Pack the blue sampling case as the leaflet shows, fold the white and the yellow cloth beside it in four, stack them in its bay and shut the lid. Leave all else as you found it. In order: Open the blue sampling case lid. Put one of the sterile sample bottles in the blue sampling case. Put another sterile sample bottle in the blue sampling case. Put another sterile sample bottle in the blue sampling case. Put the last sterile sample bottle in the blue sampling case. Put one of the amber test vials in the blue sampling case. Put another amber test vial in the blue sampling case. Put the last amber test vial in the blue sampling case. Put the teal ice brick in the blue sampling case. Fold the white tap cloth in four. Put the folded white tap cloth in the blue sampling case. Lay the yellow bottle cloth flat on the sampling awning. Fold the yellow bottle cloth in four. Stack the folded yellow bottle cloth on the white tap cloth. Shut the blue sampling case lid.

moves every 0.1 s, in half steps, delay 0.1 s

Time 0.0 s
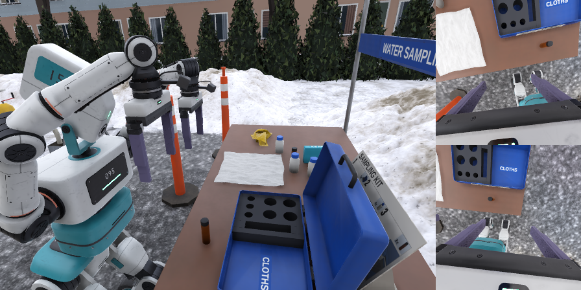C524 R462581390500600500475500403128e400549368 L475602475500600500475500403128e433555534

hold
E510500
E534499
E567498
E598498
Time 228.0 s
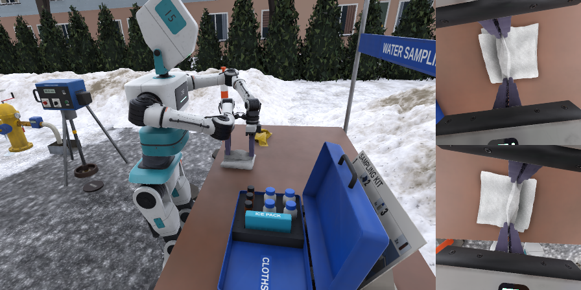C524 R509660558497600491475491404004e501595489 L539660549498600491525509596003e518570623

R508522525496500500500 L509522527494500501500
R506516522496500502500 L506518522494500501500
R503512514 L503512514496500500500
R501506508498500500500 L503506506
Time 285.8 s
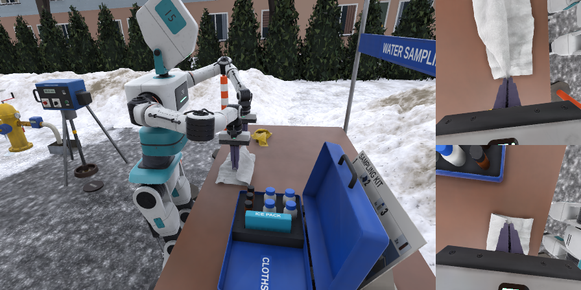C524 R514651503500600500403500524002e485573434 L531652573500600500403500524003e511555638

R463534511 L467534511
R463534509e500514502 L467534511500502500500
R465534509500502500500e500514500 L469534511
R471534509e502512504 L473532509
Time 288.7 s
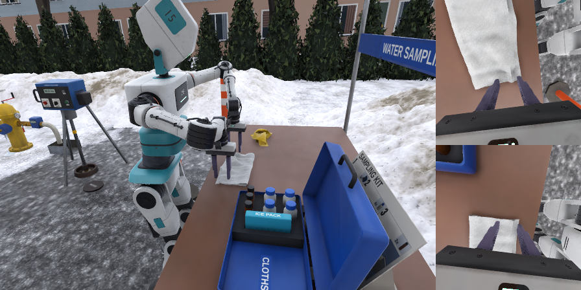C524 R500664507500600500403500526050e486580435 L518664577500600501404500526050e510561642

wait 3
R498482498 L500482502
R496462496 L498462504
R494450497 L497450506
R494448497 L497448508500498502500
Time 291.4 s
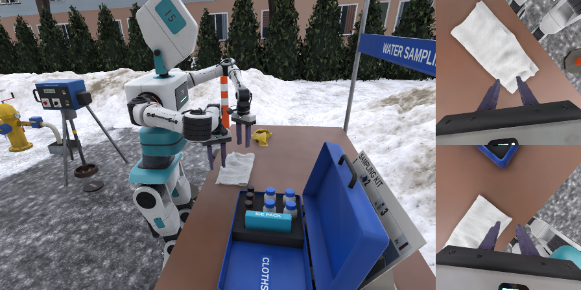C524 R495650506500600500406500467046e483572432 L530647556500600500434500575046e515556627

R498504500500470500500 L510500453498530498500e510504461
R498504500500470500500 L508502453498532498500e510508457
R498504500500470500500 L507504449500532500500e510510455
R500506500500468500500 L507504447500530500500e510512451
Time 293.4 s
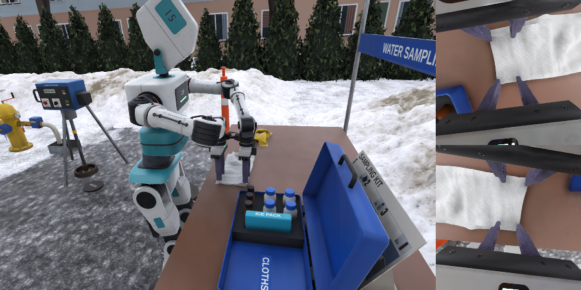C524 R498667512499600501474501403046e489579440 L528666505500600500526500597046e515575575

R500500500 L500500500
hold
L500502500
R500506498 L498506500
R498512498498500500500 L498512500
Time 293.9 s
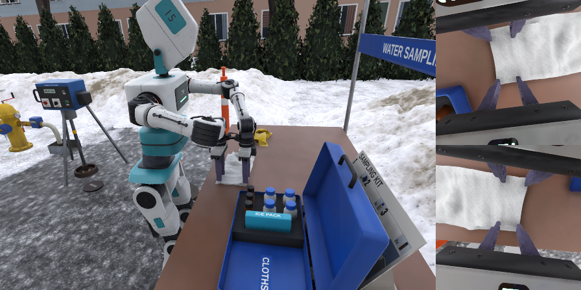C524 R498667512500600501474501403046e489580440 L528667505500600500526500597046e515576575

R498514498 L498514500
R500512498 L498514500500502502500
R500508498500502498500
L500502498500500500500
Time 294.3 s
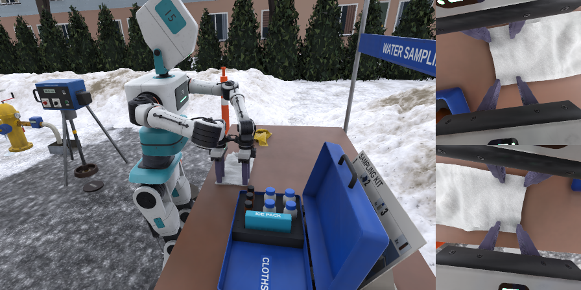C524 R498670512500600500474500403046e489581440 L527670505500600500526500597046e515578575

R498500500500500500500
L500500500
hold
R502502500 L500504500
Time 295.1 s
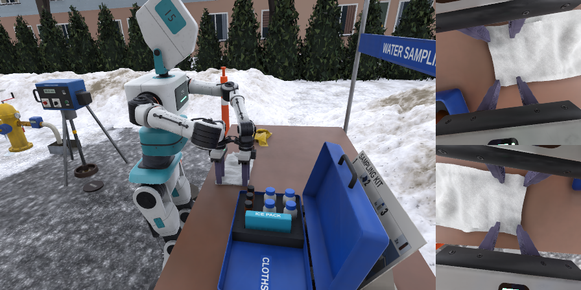C524 R497671512500600500474500404046e489582440 L527671505500600500526500596046e515578574

R500506500
hold
hold
R500506500 L500508500
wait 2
R500504500500500500494 L500508500500500500494
hold
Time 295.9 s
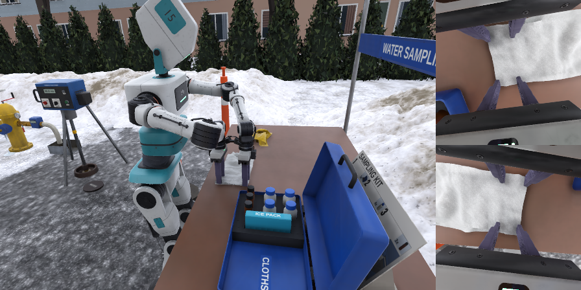C524 R497671512500600500474500404046e489582440 L527671504500600499526501596046e515579574

R500506500
R500506500500500500494
hold
R500506498500500502494 L500508502502500500494
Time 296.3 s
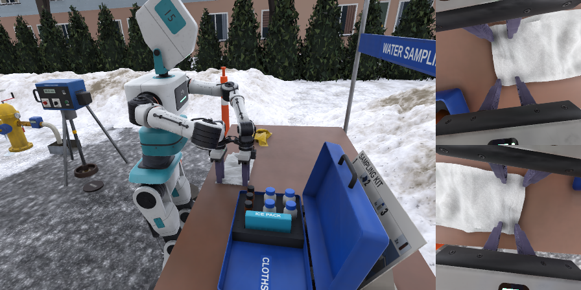C524 R498671512501600499474500404034e489582440 L527671504500600499526501596040e515579575

hold
R500506498500500500494 L500508504502500500494
hold
R500506500500500500494 L500508504502500502494
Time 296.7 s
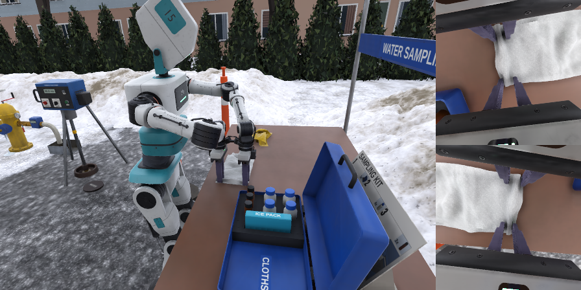C524 R498671512500600500474500404023e489582440 L527671504500600499526501596028e515579574

hold
R500506498500500500494 L500510502500500500494
hold
R498506498500500502496 L500508504502498500494
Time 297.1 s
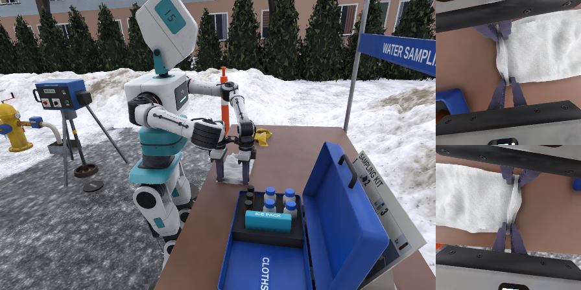C524 R498671512501600500474500403012e489582440 L527671504500600499527501596017e515579575

hold
R498508498500500502497 L500510504502500502496
hold
R498506498498500500497 L500508502502500500497
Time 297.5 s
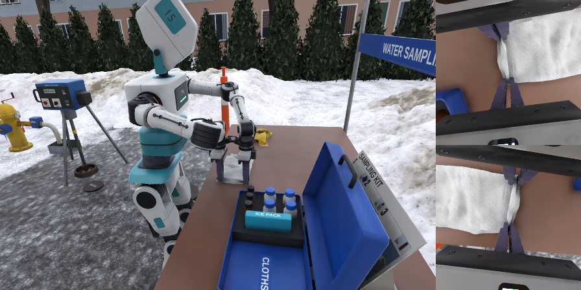C524 R498671512500600500474500403005e489582440 L527671504500600499526501597010e515579575

hold
R498508498 L500510502500500500497
R498508498500500502504
L500508504
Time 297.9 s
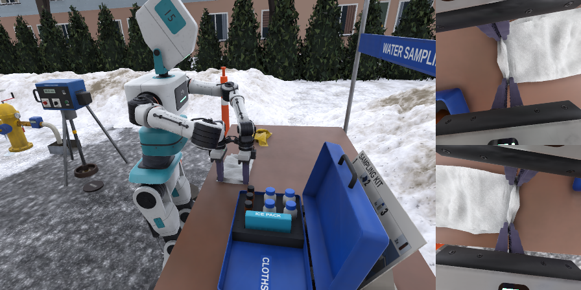C524 R498671512501600500474500403004e489582440 L527671504500600499526501597008e515579575

R498506498
L500510502502500500497
hold
R498508498
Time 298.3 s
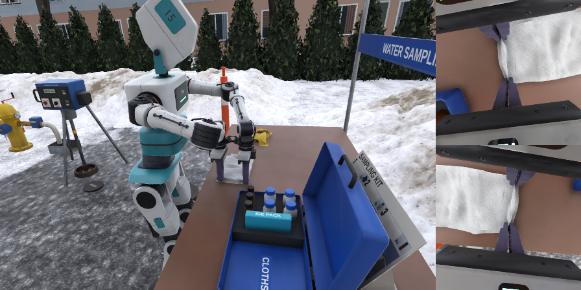C524 R498671512501600500474500403005e489582440 L527671504500600499526501597004e515579575

hold
L500508504502500502497
L500510504
R498506498 L500510502500500500500
L500510502500500500504
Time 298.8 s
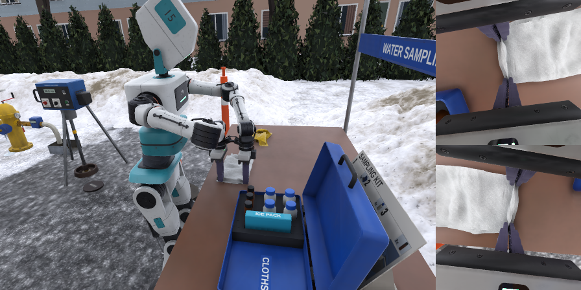C524 R498671512501600500474500403005e489582440 L527671504499600500526501597004e515579574

hold
hold
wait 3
R498492502 L503496506502500500500
R499478506 L503482512
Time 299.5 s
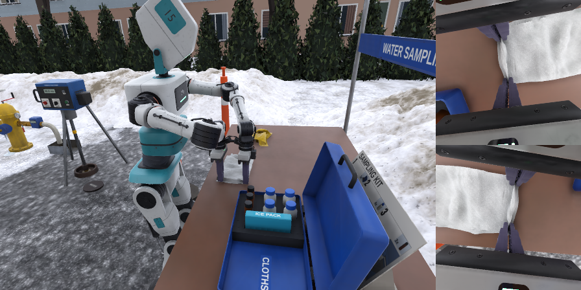C524 R498671512501600500474500403005e489582440 L527671504500600499526501596004e515579575

R501466512500500502500 L505468516
R501462516 L506462520502498498500
R504468520 L506466522
R504474520 L508474519500500500500
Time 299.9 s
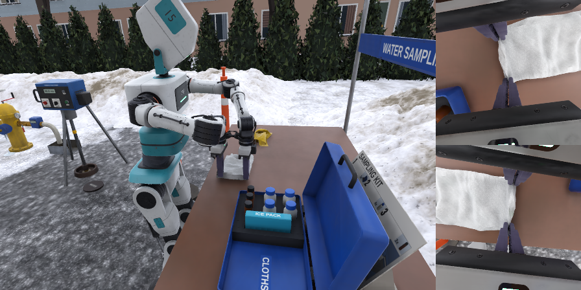C524 R498664514500600500474500403005e490579441 L528665508500600500526500597004e516575578

R503486512 L505486512
R500496504 L502496504
hold
hold
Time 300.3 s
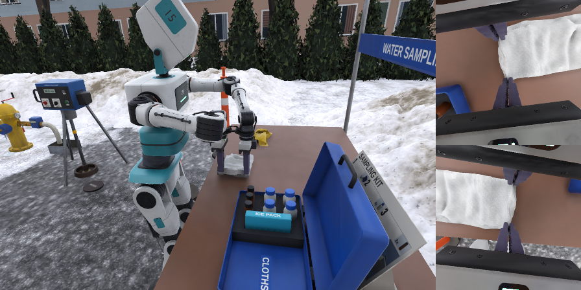C524 R499661517500600500474500403005e492577444 L529661510500600500526500597004e517573581

R501496506500498500500 L503494506500498500500
R501490514 L503486512
R504484522500496500500 L504480520500496500500
R506478526500494500500 L506476526500494500500e506478524
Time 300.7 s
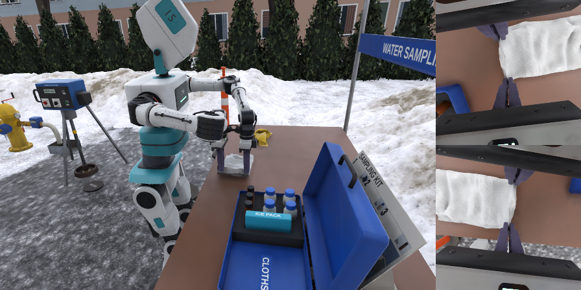C524 R499660518500600500475500403005e493577445 L529660511500600500525500597004e518572583

R507476533500494500500 L509474531500494500500e505470532
R508476539500496500500 L509472537500496500500e506472540
R508476541 L508472541500498500500e506480546
R508476541500498500500 L510474543
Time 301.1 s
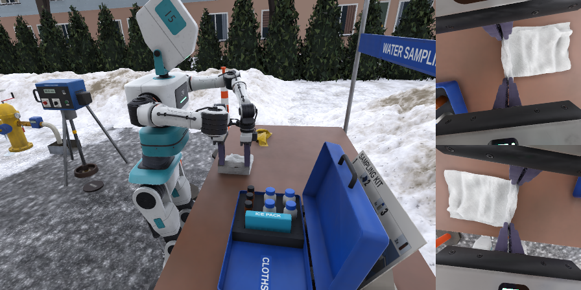C524 R501654525500600500479500402005e496575452 L530654518500600500521500598004e519566590

R508480541 L510478545
R510484543 L510482545
R510492547 L510492547
R510502547 L513502549
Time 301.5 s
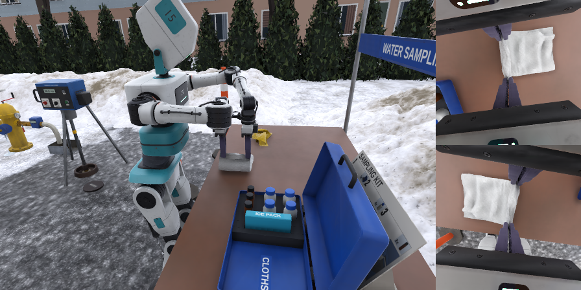C524 R503650535500600499479499402005e500573461 L532649528500600500521500598004e520563600

R508512545 L512512547
R508518543 L510520545e499502534
R508522541 L510524545e497500536
R510524541 L512524543
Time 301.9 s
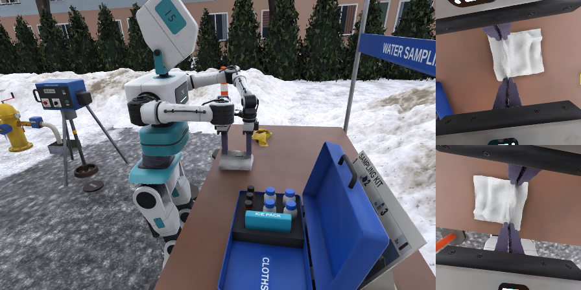C524 R505652545500600499479499402005e503574471 L535651539500600500521500598004e520563609

R510526539 L510526541
R507530537 L510530539
R507532537 L509534537
R507532535 L509534535
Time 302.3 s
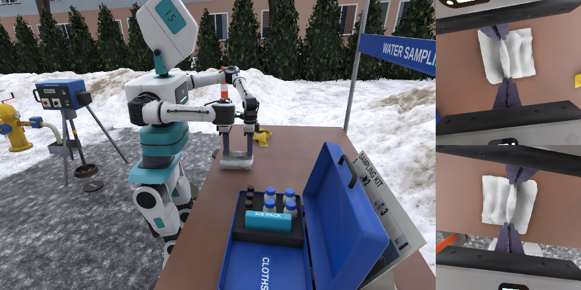C524 R507657553500600499479499402005e504578480 L537656547500600500521500598004e519566617

R505530532 L509530531
R504526526 L507526528
R504522520 L506522522
R503516514 L505516514
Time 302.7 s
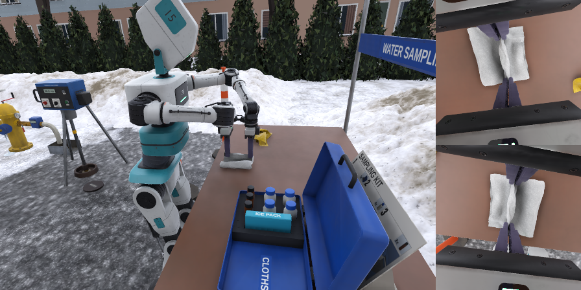C524 R508664561500600499479499402005e503582488 L539664555500600500521500598004e519569622

R501508506 L503508506
hold
hold
hold
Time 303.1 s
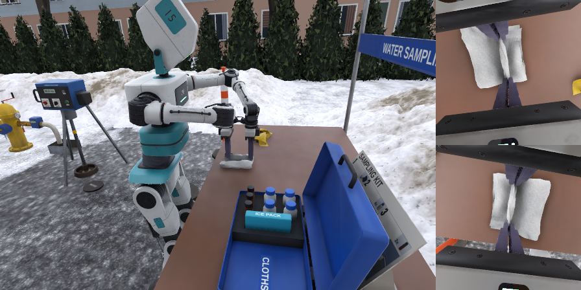C524 R509666563500600500479500402005e503583489 L539666557500600500521500598004e518570624

R498500500500500500540 L502500500500500498540
R498500500500500500540 L502500500500500498540
R500500500500500502540 L502500500500498500540
R500500500500500502540 L500500500500498500540
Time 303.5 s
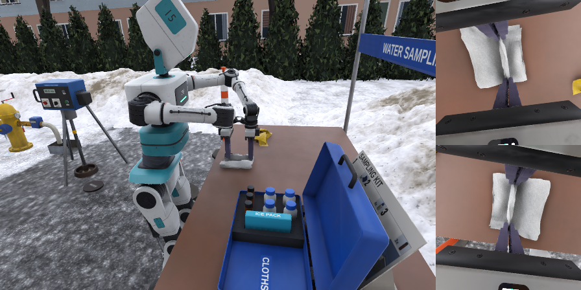C524 R509666563500600500479500402007e503583489 L539666557500600500521500598010e518570624

R502500500500500500532 L498502500500500500529
hold
hold
hold
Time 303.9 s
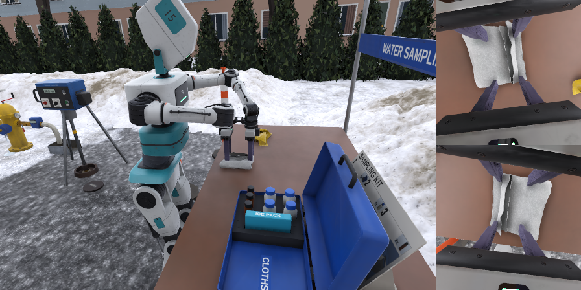C524 R509666563500600500479500402060e503583489 L539666557500600500520500598060e518570624

hold
hold
R501496512 L503496512
R504490526 L506490526
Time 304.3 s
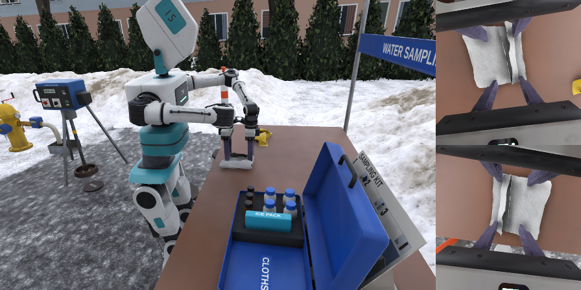C524 R509666563500600500479500402060e503583489 L539666557500600500520500598060e518570624

R507480533 L507478535e491484529
R507470533 L507470535500502502500e489478531
R504460524 L507462530e488474527
R503454512 L506458526
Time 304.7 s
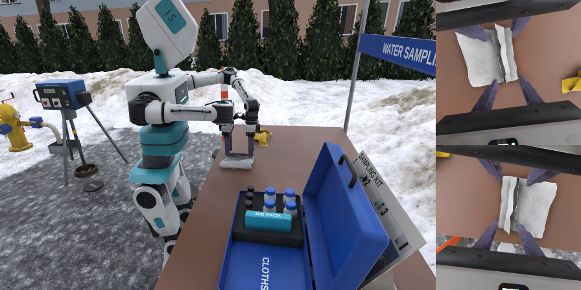C524 R510662569500600500479500402060e503581496 L541661564500600500521500598060e516567630

R500452500 L508454521
R495454492 L509454515
R495462488 L509460509
R497470486 L509468505
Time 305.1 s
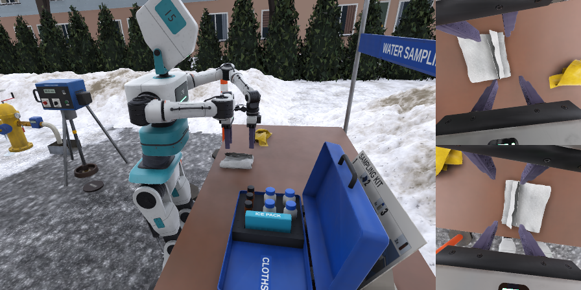C524 R510651570500600500479500402060e503576495 L542652569500600500521500598060e514562635

R499484490 L504482502
R500496498
R498500500500500500500
hold
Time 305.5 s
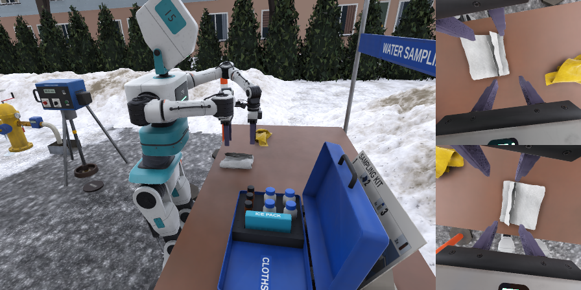C524 R509647568500600500479500402060e503574493 L543647569499600500521500598060e513561635

hold
R499506492502500500460 L497504490502500500460
R499510484502500500460 L492506481502498498460
R498516476502500500460 L489512469502498498460
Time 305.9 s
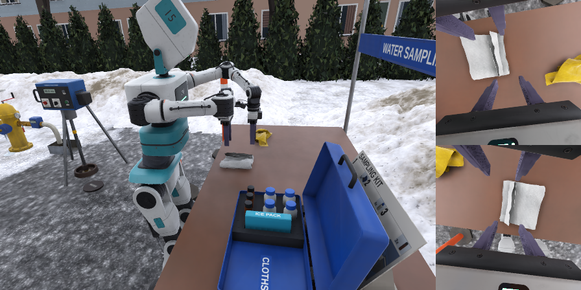C524 R509648567500600500479500402060e504574492 L543647568500600501521500598060e514561634

R495520472502500498500 L487518463502500500500
R495526472504502498460 L488522461502500500468e514504461
R494532476504500500472 L489526463502500498500
R494536482 L489532469502500498500
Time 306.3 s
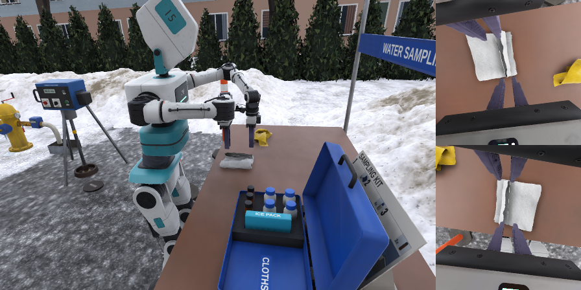C524 R508652562501600503479503402020e504576485 L541651561500600502521498598020e517562627

R499538490 L490538475
R499540494 L490542481
R500540496 L493544485500500500500
R500540498 L497544492
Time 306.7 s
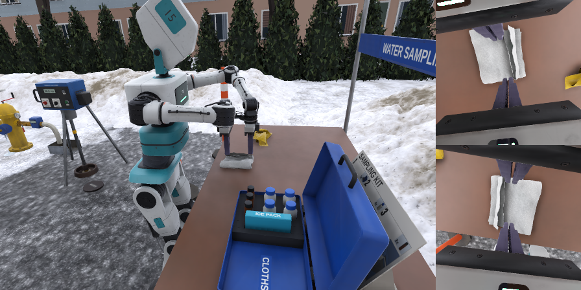C524 R508661559501600503479504402003e504581483 L538659555501600503520496598004e519566621

R500538500 L500544498e503520490
R500532500 L500538500e501512494
R500522500 L500526500
R500510500 L500514500
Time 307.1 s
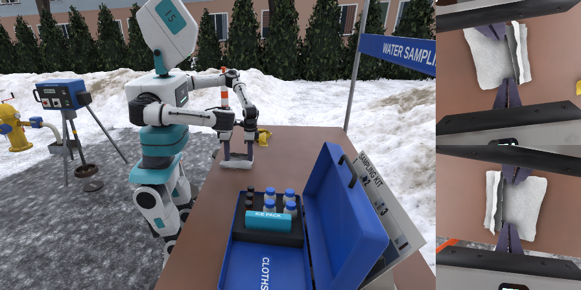C524 R508669559501600503479503402003e503585483 L538669554501600504521496598004e520571618

hold
hold
R503502512500502500540 L503500512500500500540
R504500526502502500540 L506498526500500500540
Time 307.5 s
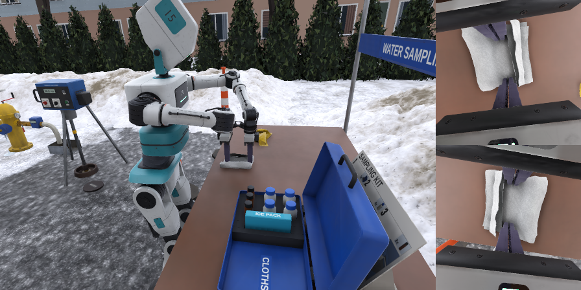C524 R508670559501600503479504402003e503586483 L538670554501600504521496598004e520571617

R505500532502500500540 L507498532500500500540
R507500530500500500540 L505498532500500500540
R507500530500500500540 L507500530500500500540
R505500528500500500535 L507500528500500500534
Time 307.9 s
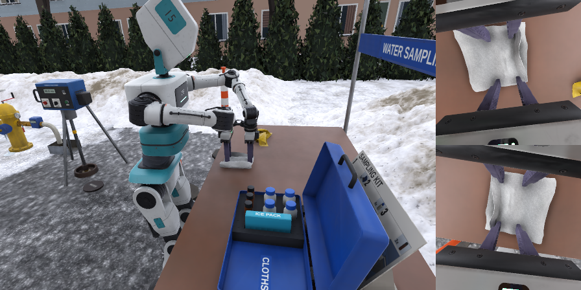C524 R509670565501600504479504402051e503586489 L539670560501600503521496598053e519571623

R503502516 L503500516
R501502506
L500500500
hold
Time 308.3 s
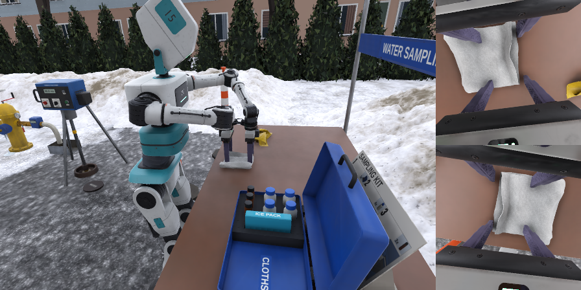C524 R510670569501600503479503402086e502587493 L540670564501600503521497598087e518571626

hold
hold
hold
R500494500502500500490 L502488500
R500486500502500500490 L500474502
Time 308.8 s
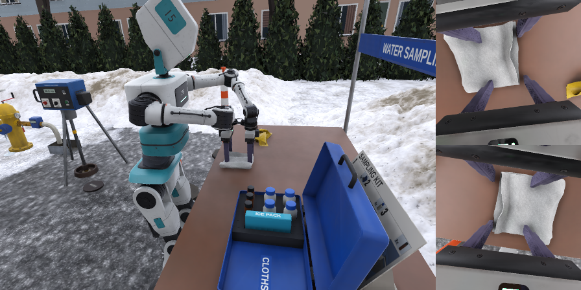C524 R509670569501600503479503402086e502587493 L540670564501600503521496598087e518571626

R502478500500500500490 L500460502
R502470500 L501450506e495466509
R500466496500498500487 L507442513500498500500e492466517
R499466490498498500500 L514440523498494500500e487474529
